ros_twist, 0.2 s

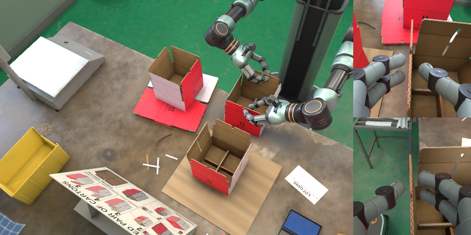R 435 -18 175, -1 85 -52, 100 5 6, 16, tips 0 -17 146, 12 16 147, -12 16 147. L 596 7 178, 2 -85 -53, -100 -6 4, 14, tips 0 16 146, 12 -15 147, -12 -15 147. Base. Camera 1172 214 1151, -37 -37 -85, -55 83 -12

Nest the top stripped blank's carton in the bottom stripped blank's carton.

right_twist: {linear: {x: 0.000, y: 0.000, z: 0.000}, angular: {x: 0.00, y: 0.00, z: 0.00}}
right_gripper: {position: 0.007}
right_thumb: {thumb_x: 0.000, thumb_y: 0.020, thumb_z: 0.000}
right_index: {index_x: 0.000, index_y: -0.022, index_z: 0.001}
right_middle: {middle_x: 0.000, middle_y: -0.018, middle_z: 0.000}
left_twist: {linear: {x: 0.000, y: 0.000, z: 0.000}, angular: {x: 0.00, y: 0.00, z: 0.00}}
left_gripper: {position: 0.004}
left_thumb: {thumb_x: 0.000, thumb_y: -0.024, thumb_z: 0.000}
left_index: {index_x: 0.000, index_y: 0.022, index_z: 0.000}
left_middle: {middle_x: 0.000, middle_y: 0.022, middle_z: 0.000}
cmd_vel: {linear: {x: 0.000, y: 0.000}, angular: {z: 0.00}}
